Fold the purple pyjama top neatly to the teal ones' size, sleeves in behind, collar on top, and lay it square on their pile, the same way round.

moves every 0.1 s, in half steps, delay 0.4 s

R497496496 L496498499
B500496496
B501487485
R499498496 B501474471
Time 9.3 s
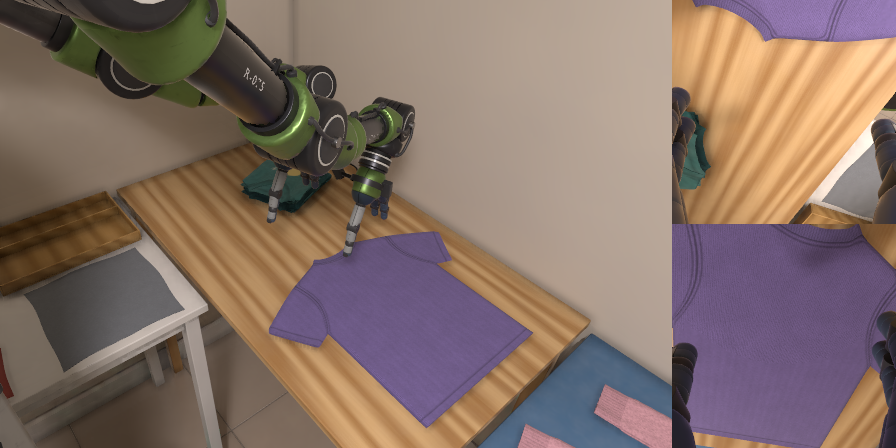C539 R523669457500600500550500587126t500425646i512574647m488574647e491582401 L485658468500600500450500413126t500575645i512426647m488426647e424574439

B501461458
B501451447
B501445440
L503496491 B501443437
B501444439
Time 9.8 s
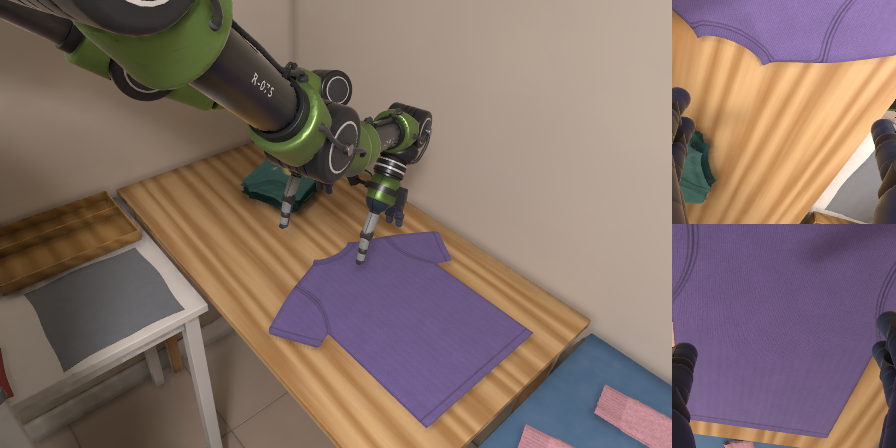C539 R533668448500600499554500584126t500425646i512574647m488574647e498582396 L495658462501600499446500416126t500575645i512426647m488426647e432574436

B501450445
B501459454
B500470466
B500483480
R493496505
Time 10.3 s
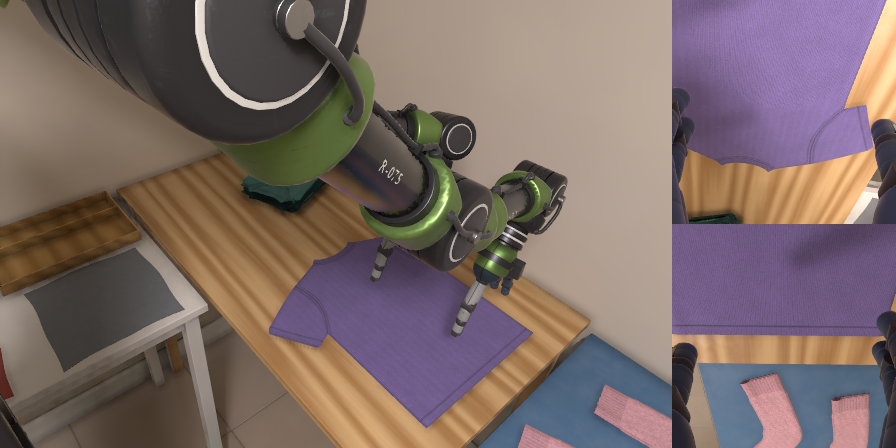C539 R576669401499600500571500571126t500425646i512574647m488574647e527582360 L542658422499600500429500429126t500575645i512426647m488426647e471574413

hold
hold
hold
hold
hold
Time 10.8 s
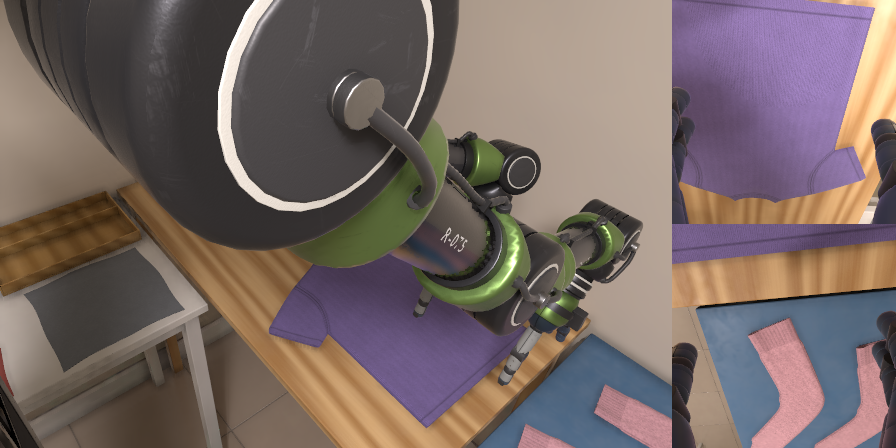C539 R588669381499600500577500564126t500425646i512574647m488574647e539582341 L556658405499600500424500436126t500575645i512426647m488426647e488574399

hold
hold
hold
hold
R496498503504496499500t500508500i500492500m500492500 L495502509499504496500t500491500i500509500m500509500
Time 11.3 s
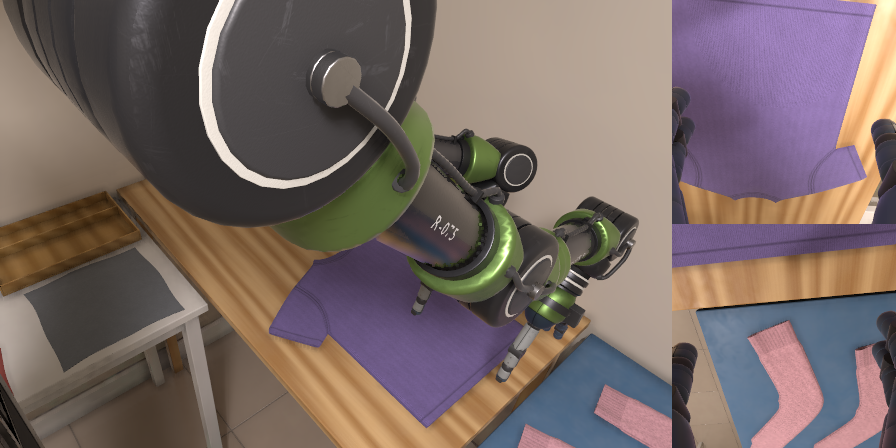C539 R588669382500600500577500564126t500425646i512574647m488574647e539582341 L556658406500600500424500436126t500575645i512426647m488426647e489574399

R499502504508490497500t500512500i500488500m500488500 L501508516500508490500t500488500i500512500m500512500
R501506508513480496500t500511500i500489500m500489500 L503518532501514480500t500489500i500511500m500511500
R502510514517470493500t500510499i500490499m500490499 L506526548499522470500t500489499i500511499m500511499
R503512518521462492500t500511500i500489500m500489500 L505532562500528464500t500489500i500511500m500511500
R499512520523456490500t500511500i500489500m500489500 L502532569501534459500t500489500i500511500m500511500
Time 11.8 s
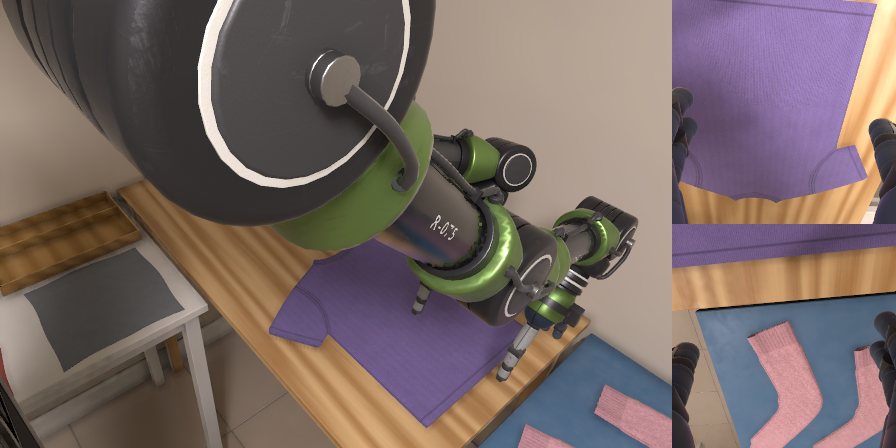C539 R588669382500600501576500565123t500429646i512569647m488569647e539582341 L556658406501600500423500436123t500571646i512431647m488431647e489574399

R499510520525454490500t500512500i500488500m500488500 L496530572505536461500t500488500i500512500m500512500
R497510517523452490500t500511500i500489500m500489500 L493528566506538462500t500489500i500512500m500512500
R496506515521452490500t500511500i500489500m500489500 L488524561508540464500t500489500i500512500m500512500
R492506514521450490500t500511500i500488500m500488500 L484520558510542466500t500488500i500512500m500512500
R492504512518450489500t500511500i500488500m500488500 L478516550511544468500t500488500i500512500m500512500
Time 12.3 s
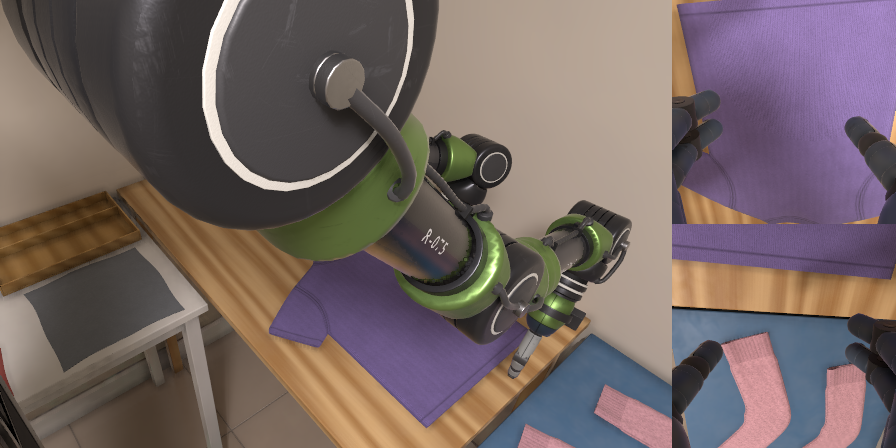C539 R589671385502599513561488579088t500447646i512552647m488552647e536585339 L558663416520598498416516449088t500553646i512448647m488448647e483580402

R488502510516450489500t500512500i500488500m500488500 L474514547513544469500t500488500i500511500m500511500
R485500509514450489500t500504499i500497499m500497499 L470512540513546471500t500495499i500504499m500504499
R483500507515450491500t500516496i500488497m500488497 L465510534514546473500t500485496i500512497m500512497
R479500506513448492500t500503499i500498499m500498499 L462508527516548477500t500496499i500503499m500503499
R478498504510448490500t500514497i500489498m500489498 L459506521517548479500t500486496i500511498m500511498
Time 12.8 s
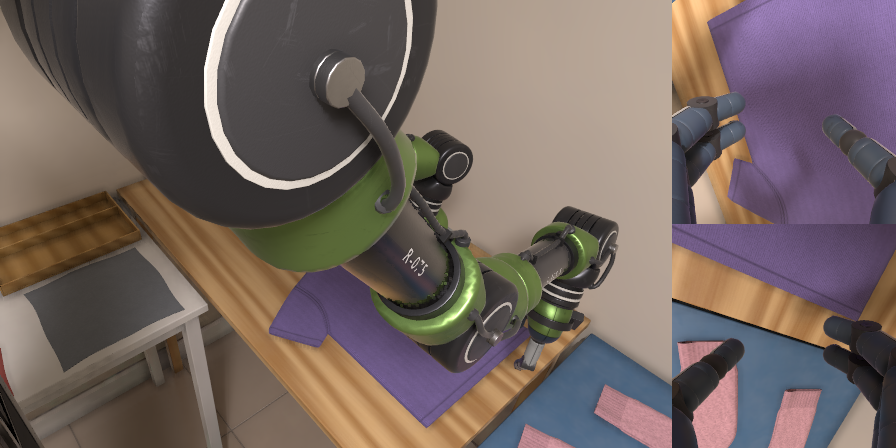C539 R588673389502596527532474591055t500463646i512535647m488535647e530591335 L556668427541591494411538474053t500536646i512466647m488466647e472589404

R476498500510448490500t500498501i500502501m500502501 L458506513517550481500t500504502i500498502m500498502
R475498498508448490500t500496502 L455506510517550483500t500505502
R473498497508448490500i500504502m500504502 L452506504518550485500
R471496497507448491500i500502501m500502501 L449504499518550487500
R469496495507448491500 L448504495518550489500
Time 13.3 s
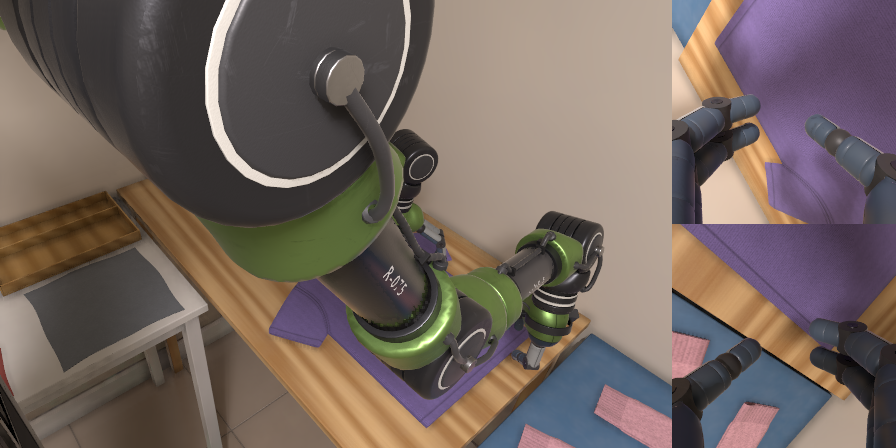C539 R585673391497593535499465593030t500477643i512525645m488525645e524596331 L550670433553584488416553505028t500522643i512477645m488477645e460596403

R469496495505448491500 L446502491519550491500i500499500m500499500
R466496494505446491500 L445502487519550493500
R466496492503446491500 L445502485519550495500
R464496490503446491500 L444502481520550497500
R463494488500448490500 L444502479520550497500
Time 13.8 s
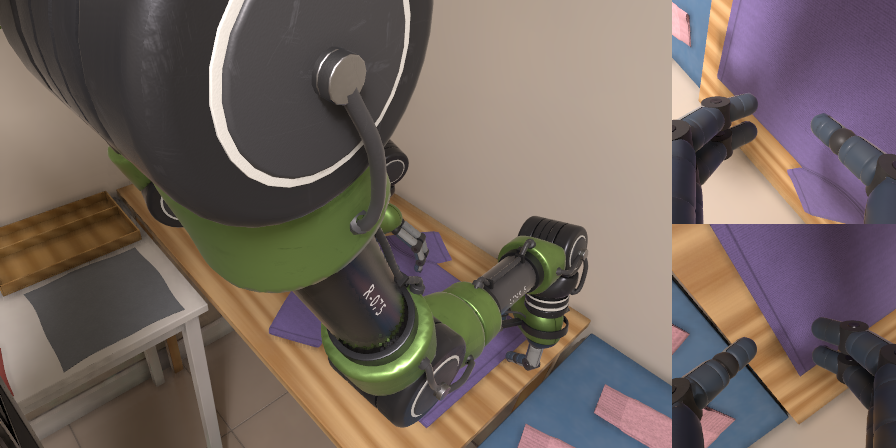C539 R581673390490592538469461587040t500471646i512528647m488528647e518600326 L543670434555581480427558535039t500529645i512473647m488473647e449602399

R463494488500448490500 L443502477520552499500
R465494488500448490500 L443502475520552499500
R463496486500448490500 L443500475522552500500
R463494486500448490500 L443500473520550501500
R463494484498446490500 L441498474521550503500
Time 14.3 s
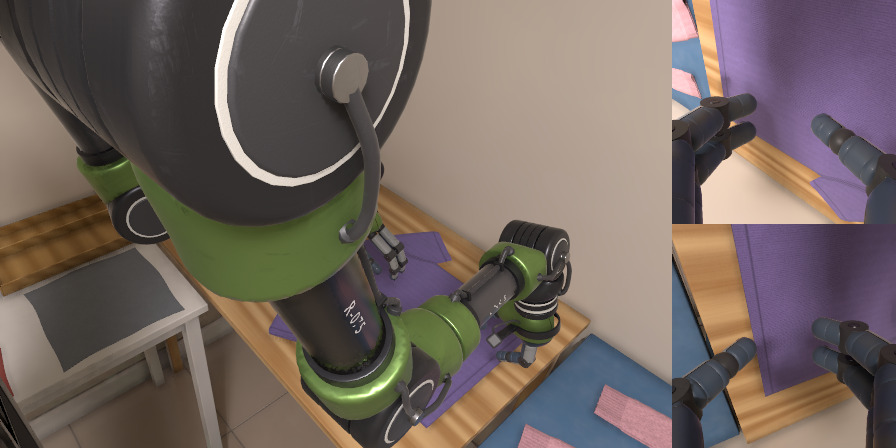C539 R574672389482592534436463567040t500471646i512528647m488528647e512603321 L531671430549582472447554566040t500529645i512472647m488472647e438606394

R465494484498446488500 L441498474521550504500
R465494484498448488500 L441498476521550504500
R464494482498448488500 L441496476523550504500
R467492483498448488500 L441496478521550504500
R466492481496448487500 L441494478523550506500
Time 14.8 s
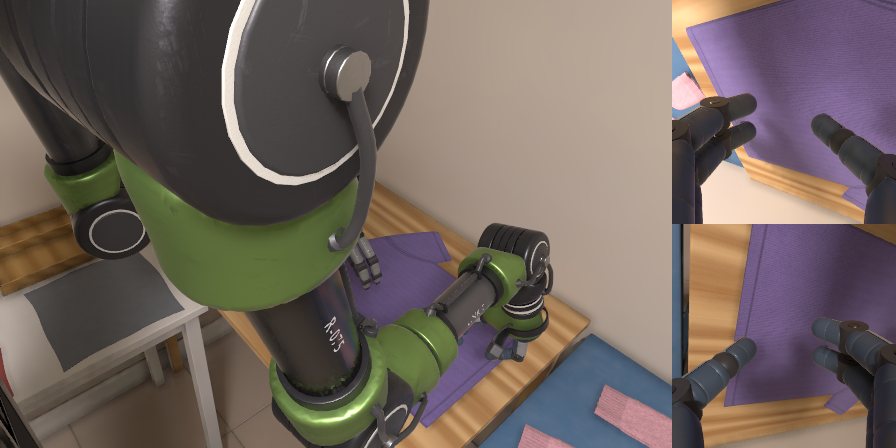C539 R567671386477594526415468541040t500471646i512528647m488528647e506606316 L521671426539587469473543586040t500529645i512472647m488472647e428608388

R469490483498448486500 L444492479523550506500
R469490483497448484500 L444490479524550508500
R469488483497448484500 L444490481524550508500
R471488483495450485500 L444488483524548508500
R473488482495450483500 L445486485524548508500
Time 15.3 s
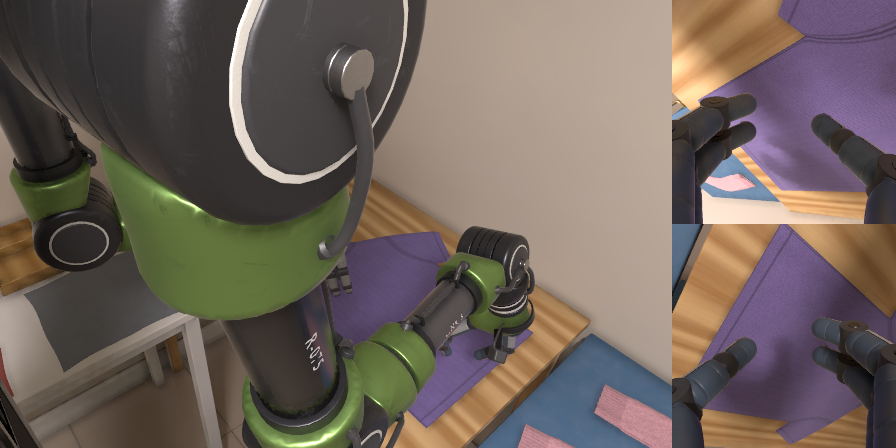C539 R561670383478596517404476510040t500471646i512528647m488528647e500608311 L509671422525592471502529596040t500529645i512472647m488472647e418609383

R475486484495450483500 L447484487524548508500
R475484484497450482500 L448482491526548510500
R477482486497450480500 L448480493526548510500
R479482485497452480500 L450478494526546510500
R482482487496454478500 L453478496524544510500
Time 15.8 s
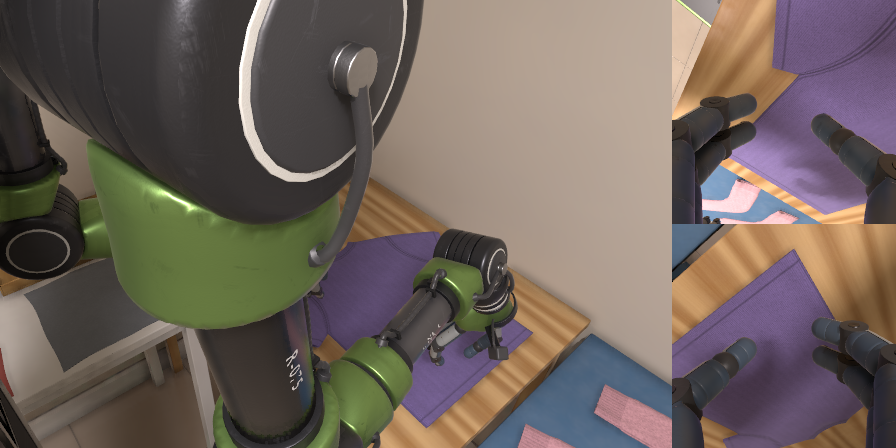C539 R555668379484598507403486478040t500471646i512528647m488528647e494609305 L499669419512597480531515594040t500529645i512472647m488472647e408609379

R484484491497462482500 L461480497522536508500
R488488492498472486500 L471484499517526505500
R493490495 L484488499511516502500
R495496497499492496500
R498496498
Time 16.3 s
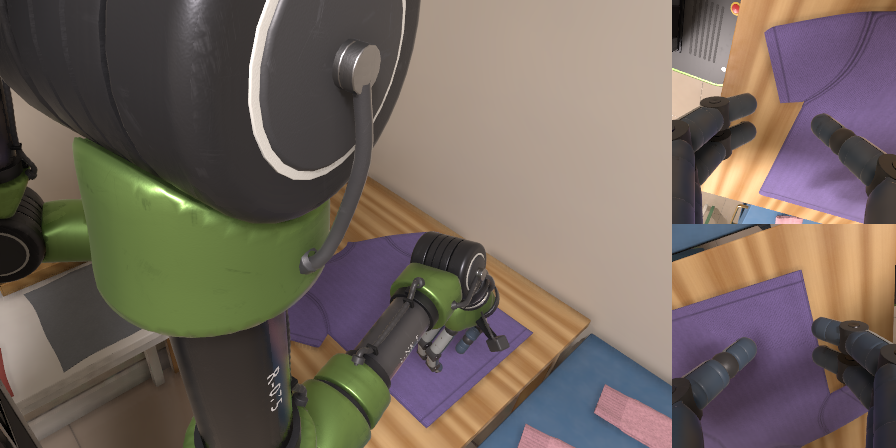C539 R552665377495600501414497449040t500471646i512528647m488528647e488609298 L489665418502600494558504581040t500529645i512472647m488472647e399607375

hold
hold
L498500498
hold
hold
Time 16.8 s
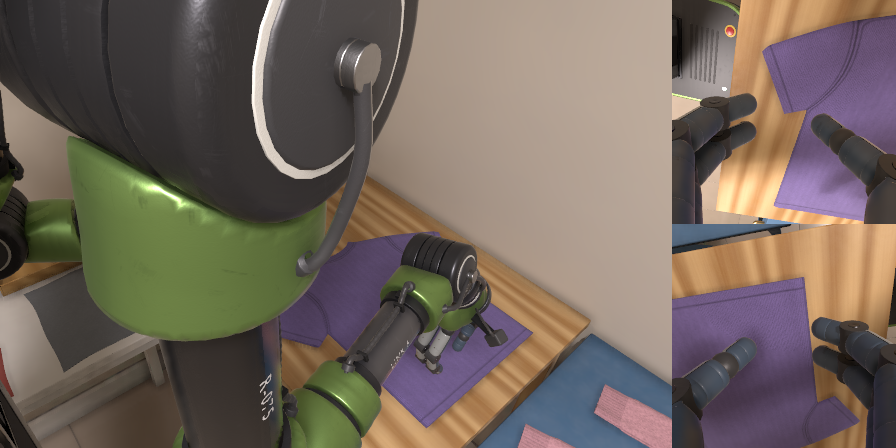C539 R551664376500600500419500441040t500471646i512528647m488528647e486609296 L487664418500600500565500576040t500529645i512472647m488472647e394606374

hold
R497498496 L497500496
hold
hold
L498498498
L498498498
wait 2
R498504498 L498502498
R498514498e500516500 L498514498e500516500
R498532498e500532500 L498532498e500532500
R498550498e500548500 L498550498e500548500
R500566498e500556500 L498566498e502556500
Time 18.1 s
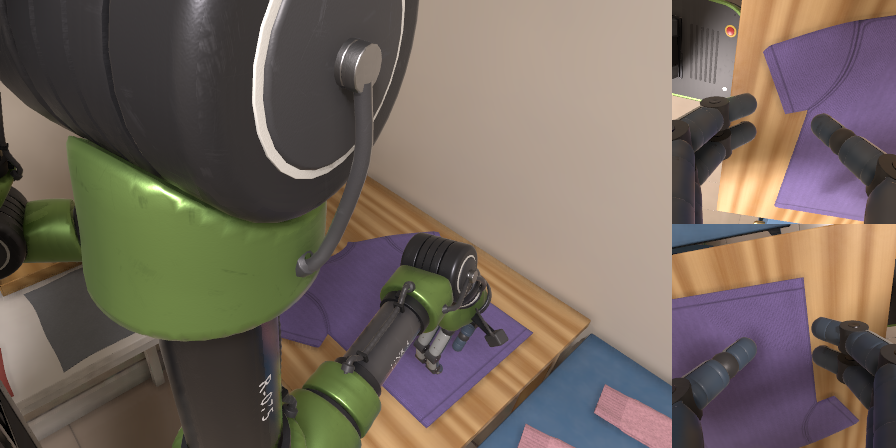C539 R551664376500600500419500441040t500471646i512528647m488528647e486609295 L486664418500600500565500576040t500529645i512472647m488472647e394606374

R500566498e500558500 L500566498e502560500
R500566498e500560500 L500566498e502560500
R498560498e500560500 L500562498e502560500
R498560498e500560500 L498560498e500560500
R498558498e500560500 L498558498e500560500
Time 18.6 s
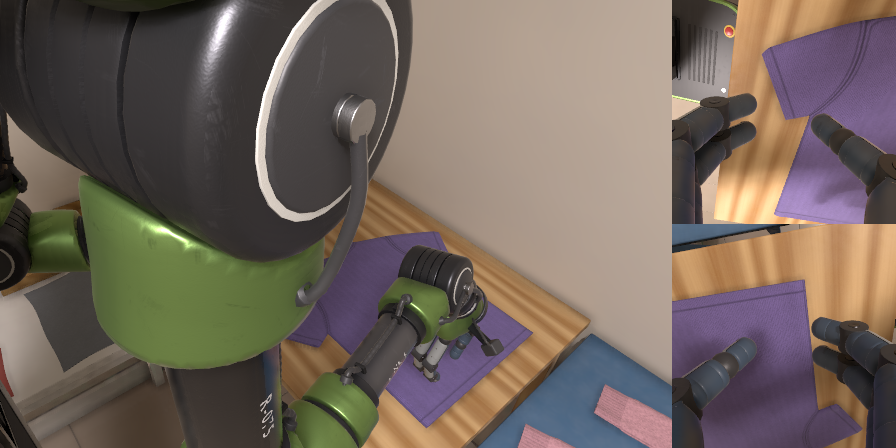C539 R551670376500600500419500441040t500471646i512528647m488528647e486615295 L486670418500600500565500576040t500529645i512472647m488472647e394612374

R498556500e500560500 L498556498e500560500
R500546500e500560502 L498548498e500560500
R500532500e500548502 L498532500e500548500
hold
hold
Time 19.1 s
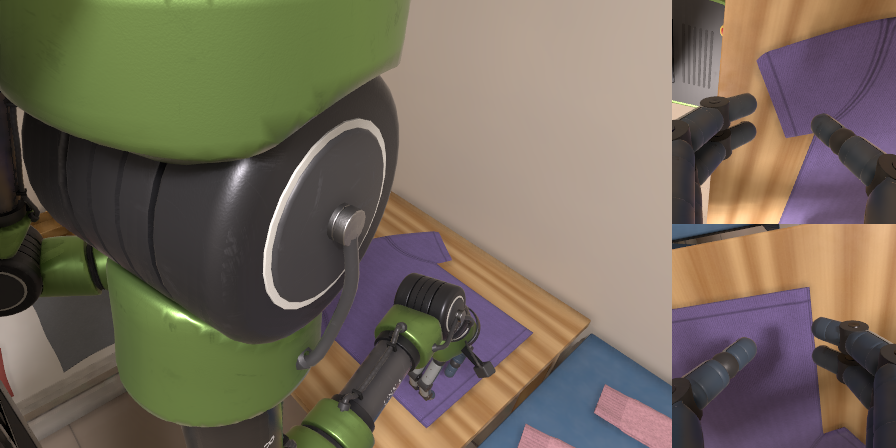C539 R551682376500600500419500441040t500471646i512528647m488528647e486626295 L486683418500600500565500576040t500529645i512472647m488472647e394623374

L500502498
hold
R498500498
hold
Rt500502500i500498500m500498500 Lt500498500i500502500m500502500
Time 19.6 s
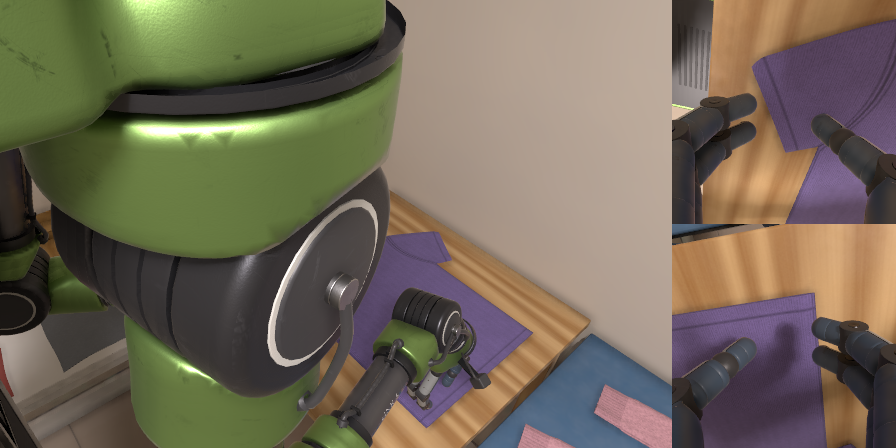C539 R551688376500600500419500441040t500471646i512528647m488528647e486634295 L486689418500600500565500576040t500529645i512472647m488472647e394631374

R498502498t500504499i500497500m500497500 L498502498t500497499i500503499m500503499
R498508498t500501500i500499500m500499500 L498506500t500499500i500501500m500501500
R498512498t500501500i500499500m500499500 L498512500500502500500i500501500m500501500
R498514498 L498514502
R498514498 L500514502500504500500
R498516498 L501514504500504500500
R498516498 L501514504500506500500
R498516500 L501514504
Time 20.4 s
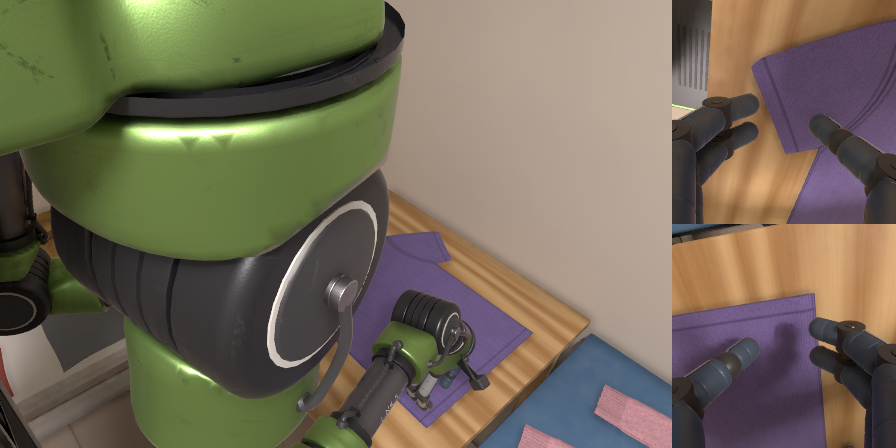C539 R551690376500600500419500441036t500473645i512526647m488526647e486634295 L486690418500600500565500576037t500527645i512474647m488474647e394631374

R498514500 L501514504500504500500
R498514500 L501516504500504500500
R498514498 L501516504500504500500
R498516498500502500500 L500516502
R498516498 L500514502
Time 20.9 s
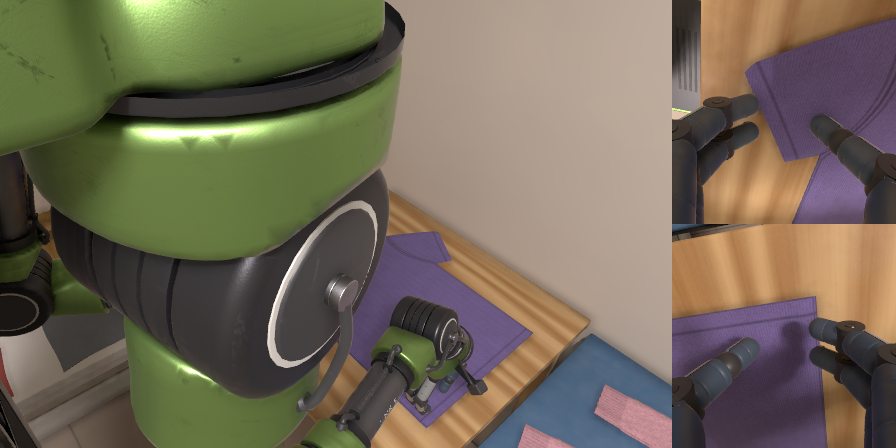C539 R551693376500600500419500441036t500473646i512526647m488526647e486634295 L487693419500600500567500574037t500528645i512474647m488474647e395631374

R498516498 L498514500500502500500
R498514500 L498514500
R498514498 L498516498
R498514500 L498516498
R498516498 L498516498
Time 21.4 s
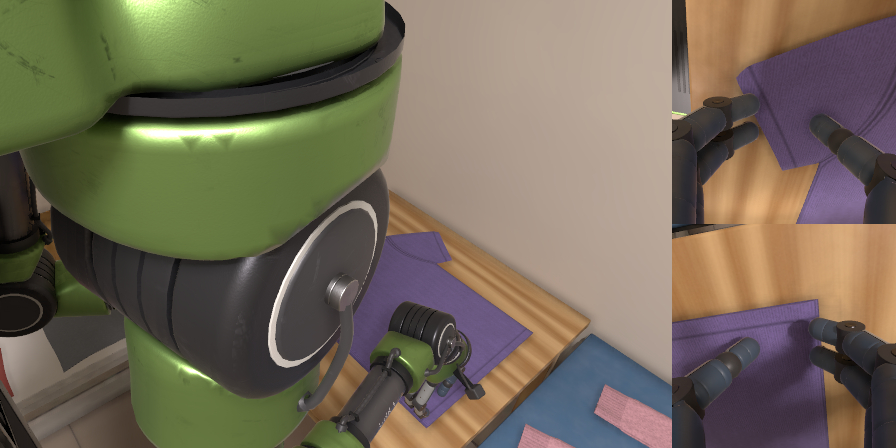C539 R550695376500600500419500441036t500473646i512526647m488526647e486634295 L487695419500600500569500572037t500528645i512474647m488474647e396631374

R498516498 L498514498
R498516498 L500514500
R500516498 L500514500
R500512498 L500512498
R498498498t500499500 L498498498
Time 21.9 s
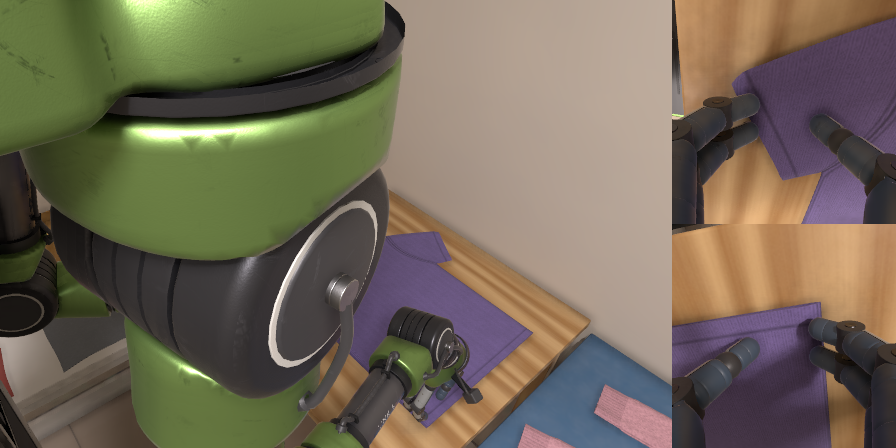C539 R550699376500600500419500442036t500473646i512526647m488526647e486634296 L487699419499600500569501572037t500528645i512474647m488474647e396632374

R498498498
hold
Lt500499500m500499500
hold
hold
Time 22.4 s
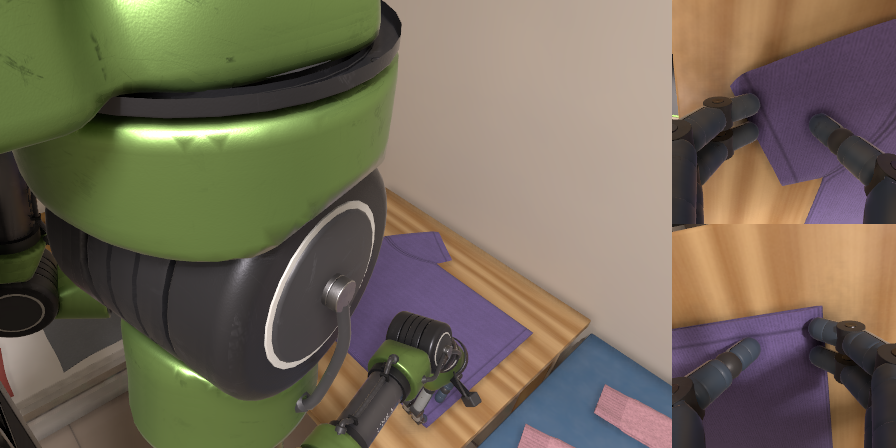C539 R550700376500600500419500442035t500474645i512526646m488526646e487634296 L487700419500600500569500572036t500527645i512474647m488474646e396632374

L500500498
R500500498t500499500 L500502498
R500502498 L500504498
R500504498
L500504498t500501500
Rt500499501 Lm500499501
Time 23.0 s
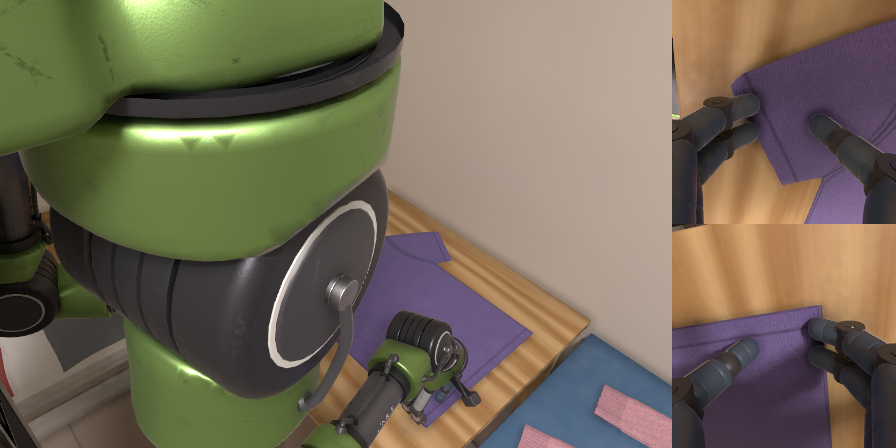C539 R550700376500600500419500442036t500473645i512526646m488526646e487634296 L487700419499600500569501572036t500527645i512474647m488474646e396632374

hold
Li500499500
R500504498t500502500i500498500m500498500 Lt500498501i500501500m500502501
R500504500t500508498i500494499m500494499 L500504500t500492498i500506499m500506499
R502504500t500517495i500487497m500487497 L502504502t500482494i500514496m500513496
R502504502t500526489i500480493m500480493 L503504504t500472487i500523492m500522492
R504504501t500528486i500477491m500477491 L503502506t500473487i500523491m500522492
R505502503t500517492i500484495m500484495 L503500506t500484493i500515495m500515495
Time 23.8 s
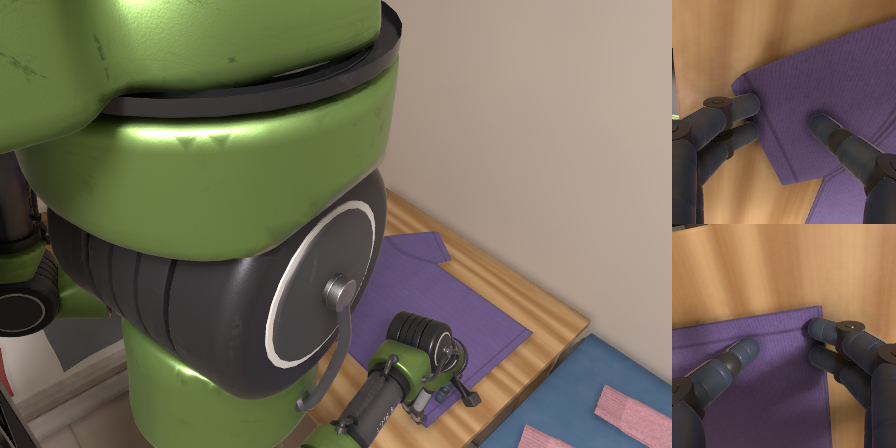C539 R550700376500600500419500442035t500473646i512526646m488526646e487634296 L487700419499600500570501572036t500527645i512474647m488474646e396632374

R504500501t500505499i500493499m500493499 L503500504t500495500i500507499m500507499
R505502503t500500502i500498501m500498501 L503500504t500500503i500503501m500503501
R505502503t500499503i500499501m500500501 L505502503t500501503i500502501m500502501
R505504503t500498503i500500501m500500501 L505504503t500502503i500501501
R505504503t500499502i500499501 L505506503m500502501
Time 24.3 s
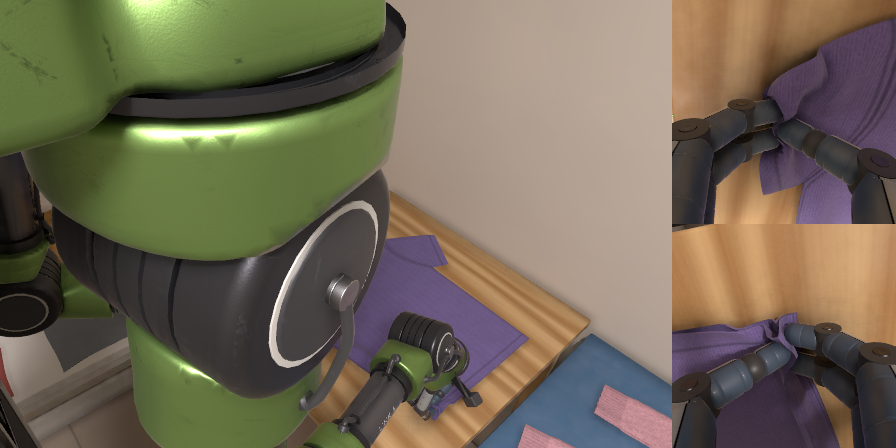C539 R551701376500600500419500442000t500496637i512508642m488508641e487634296 L488701420499600500569501572000t500504637i512492641m488491641e397632374

R505504503t500504499i500496499m500496499 L503504504t500502502m500501501
R505504503t500505498i500494499m500495499 L503504506t500500501
R505504503t500511494i500489496m500489496 L503506506t500495498i500505499m500505499
R505504503t500513493i500488495m500488495 L503506506t500491496i500508498m500507498
R505504503t500520488i500482492m500482492 L503504504t500484491i500514494m500514494
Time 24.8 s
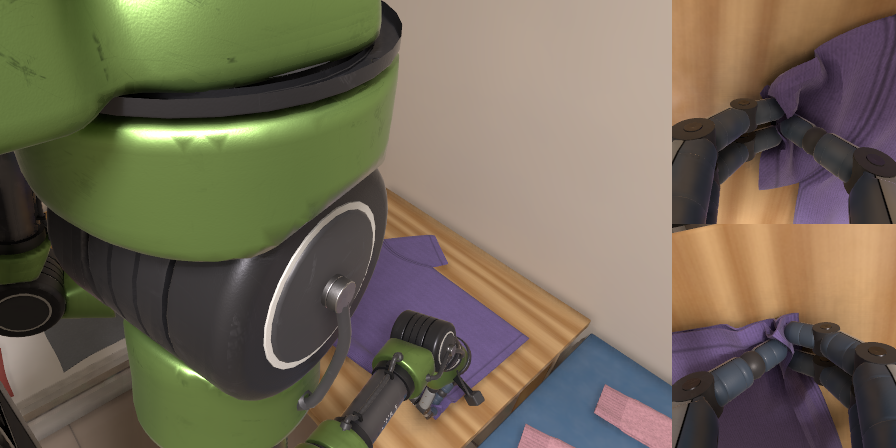C539 R552701377500600500419500442000t500493641i512509644m488509644e488634298 L489701421500600500569500572000t500506642i512492644m488492644e398632374

R505504503t500521487i500482491m500482491 L503504504t500480488i500517492m500517492
R505504503i500482491 L503504504t500478486i500519491m500519491
Rt500521487i500482491m500482491 Li500519490m500519490
Lt500478485
L500504500
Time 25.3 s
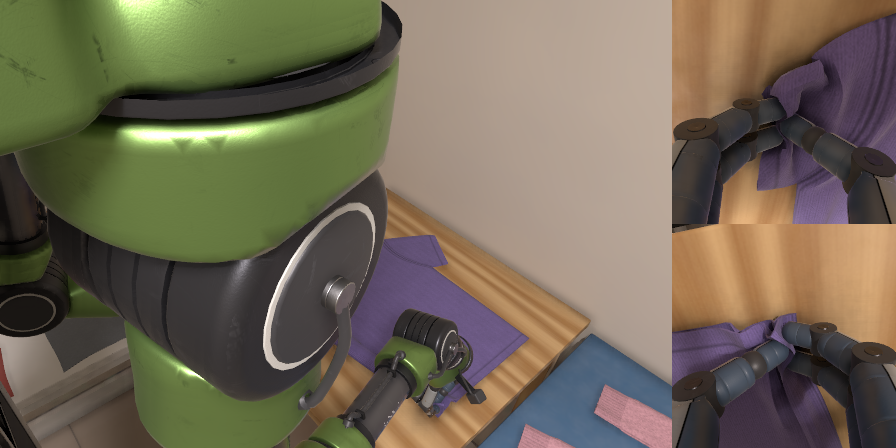C539 R553701378500600500419500442000t500495641i512507644m488507644e488634298 L489701422500600500570500572000t500506642i512494644m488493644e399632375

hold
Lt500478486
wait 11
L500502500
L500500500
R502500500 L502494502
R502498500 L505486503
R502494500 L507478505
R502490500 L509468507
R502486500498500502500 L510462508
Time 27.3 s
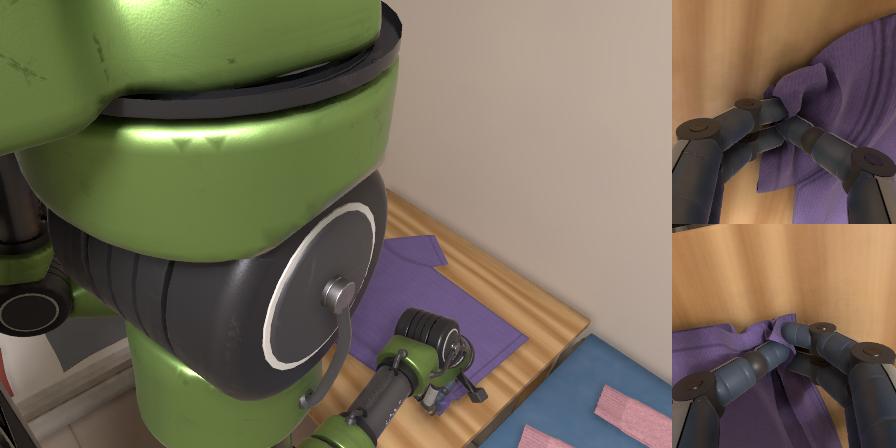C539 R554701378500600500419500441000t500495641i512507644m488506644e489634299 L490701422500600500569501572000t500505641i512495644m488494644e400632375

R502484502 L512454512498502500500
R502482502 L517452515
R505482503 L519452517498502502500
R505482503498500502500 L521452519498500502500
R507482503 L524454520498500502500
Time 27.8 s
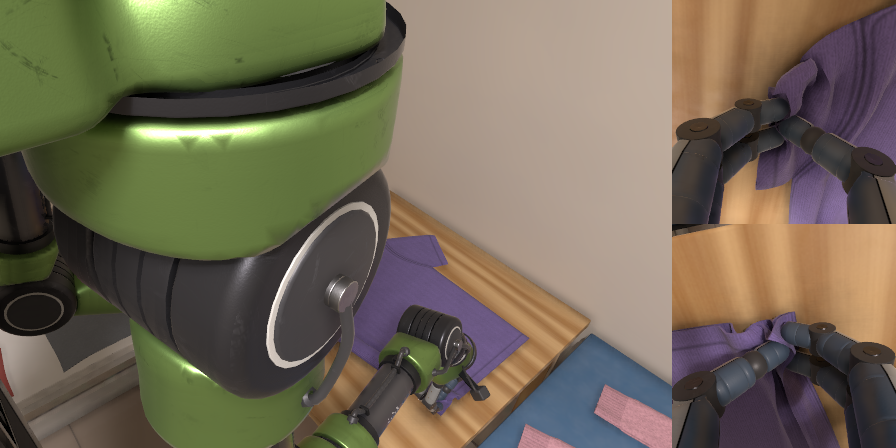C539 R554700379499600500419499441000t500495641i512506644m488506644e489634299 L492696424500600500569500572000t500505641i512495644m488494644e401633375

R507484503498500502500 L526456522496500503500
R507486503496500503500 L528458523
R505486505 L531462525497500505500
R507486505497500505500 L531464527
R507488505 L533468529496502503500
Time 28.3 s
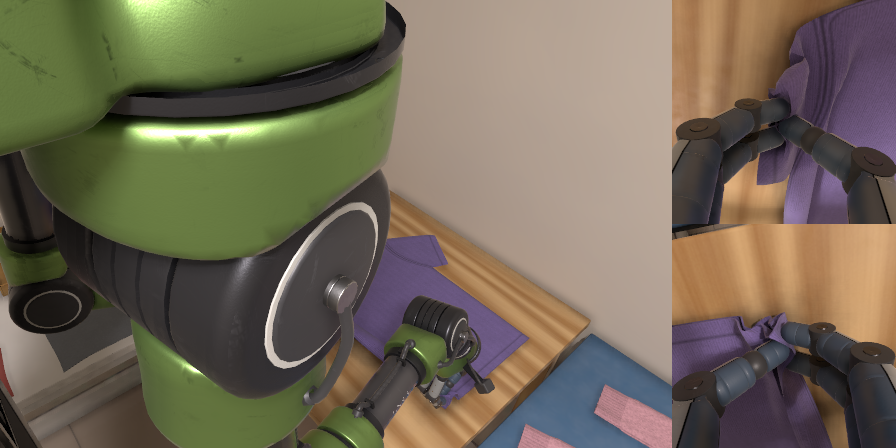C539 R555697379498600499419498441000t500495641i512506644m488506644e490634301 L495687427498600498570502571000t500505641i512495644m488494644e406633377

R507488505499500504500 L533470529498502502500
R507490505496500503500 L536474530498502502500
R507492505496500503500 L536480530498502502500
R509492507496500503500 L536484530496500503500
R509494507499500504500 L536488532496500503500
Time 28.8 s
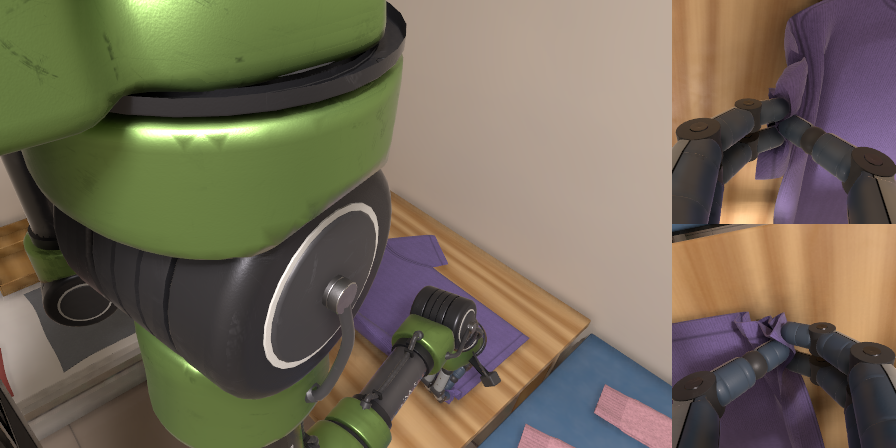C539 R557694380496600497419495442000t500495641i512506644m488506644e492634303 L501681432496600496570505571000t500505641i512495644m488494644e414634381

R507496507499500504500 L538492532496500503500
R507498505497500505500 L538496532497500505500
R507498505 L538502530
R509498505496500503500 L536504530496502503500
R507500505497500505500 L536510530
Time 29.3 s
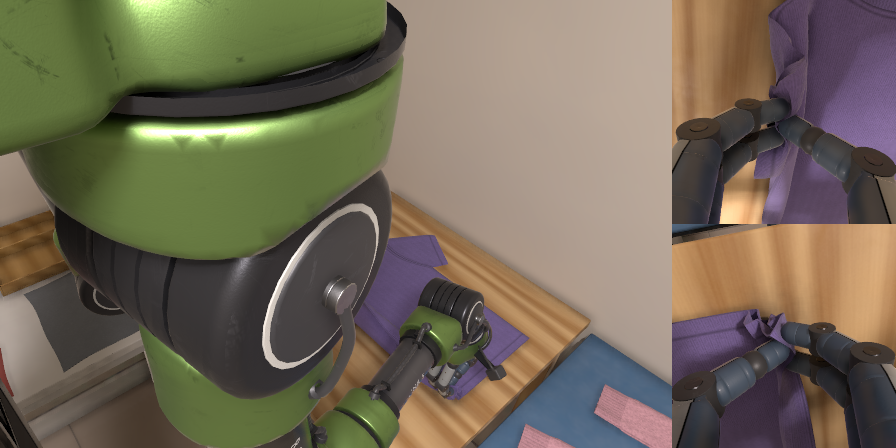C539 R558693382494600495419492442000t500495641i512506644m488506644e494634306 L508677438495600494571508570000t500505641i512495644m488494644e424634386

R507502505 L536512530496502503500
R507504505 L533516529
R507504507498500502500 L533520527498500502500
R507506505498500502500 L528522523498500502500
R505506503 L524520520
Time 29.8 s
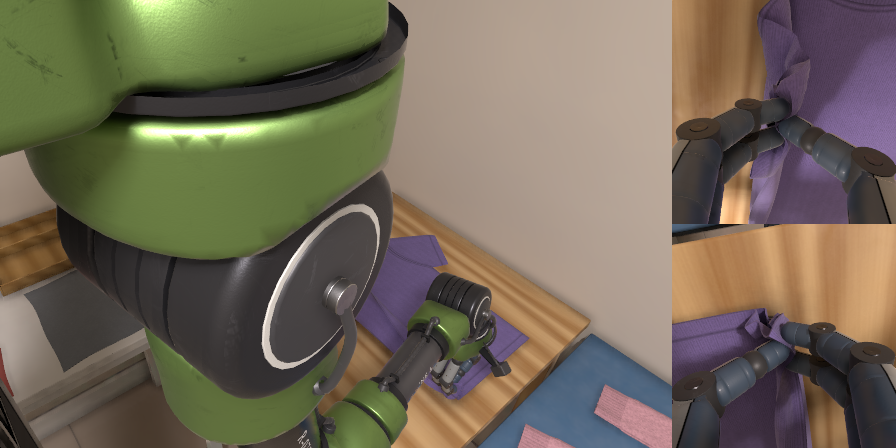C539 R560693383491599493419488442000t500495641i512506644m488506644e496633308 L516678444492599492571511570000t500505641i512495644m488494644e433632392

R503506504498500502500 L519518517
L515516514
R500502502 L512512508500502500500
L507508505
hold
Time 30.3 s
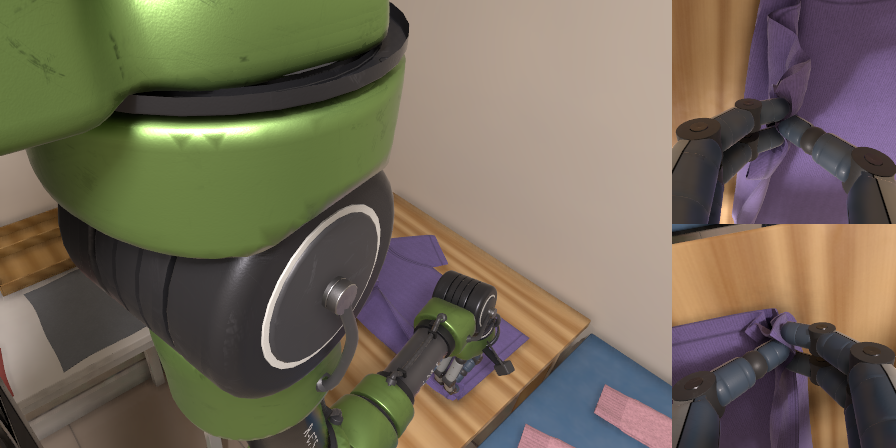C539 R561694384489599492420486442000t500495641i512506644m488506644e498633311 L522682449490599490571514569000t500505641i512495644m488494644e440630397

L500502500500500500500
hold
hold
hold
hold
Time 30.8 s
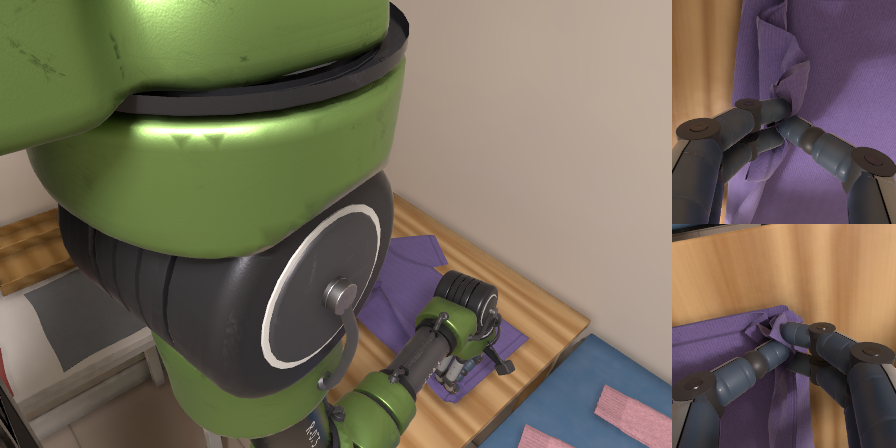C539 R561695384488599491420486442000t500495641i512506644m488506644e499633312 L523684451490599490571514569000t500505641i512495644m488494644e443629399

hold
L500496500
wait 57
Ri500482491
hold
hold
hold
hold
hold
hold
hold
hold
hold
hold
hold
hold
hold
hold
hold
hold
hold
hold
hold
hold
hold
R500500498 L498500500
L500504500
R500502500 L502508502
R500504500 L505514503
R500506500 L505520505
R500506500 L507524507
